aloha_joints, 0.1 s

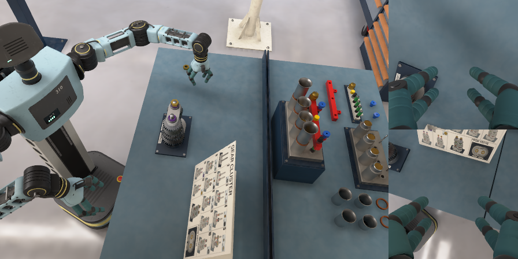R joints 76 61 -47 110 91 -90 96, 502 -217 1165, 37 34 -86, 66 -75 -1, 70, tips 19 -43 130, 19 43 131, -19 43 131, -19 -42 131. L joints 85 73 -75 71 86 -100 -134, 480 528 1042, 0 -1 -100, 67 74 -1, 44, tips 18 31 131, 19 -30 131, -19 -30 131, -19 30 131. Torso joints 728. Base. Camera 930 -373 2113, -25 49 -83, 87 50 3
[1.488, 1.267, -1.305, 1.236, 1.494, -1.738, -2.346, 0.40, 0.018, 0.031, 0.131, 0.019, -0.030, 0.131, -0.019, -0.030, 0.131, -0.019, 0.030, 0.131, 1.323, 1.067, -0.822, 1.925, 1.595, -1.579, 1.670, 0.62, 0.019, -0.043, 0.130, 0.019, 0.043, 0.131, -0.019, 0.043, 0.131, -0.019, -0.042, 0.131, 0.728, 0.000, 0.000, 0.000]

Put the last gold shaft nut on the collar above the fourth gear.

[1.416, 1.346, -1.306, 1.123, 1.494, -1.651, -2.257, 0.40, 0.018, 0.031, 0.131, 0.019, -0.030, 0.131, -0.019, -0.031, 0.131, -0.019, 0.030, 0.131, 1.323, 1.067, -0.822, 1.924, 1.594, -1.580, 1.670, 0.63, 0.019, -0.044, 0.130, 0.019, 0.044, 0.131, -0.019, 0.042, 0.131, -0.019, -0.044, 0.131, 0.728, 0.000, 0.000, 0.000]
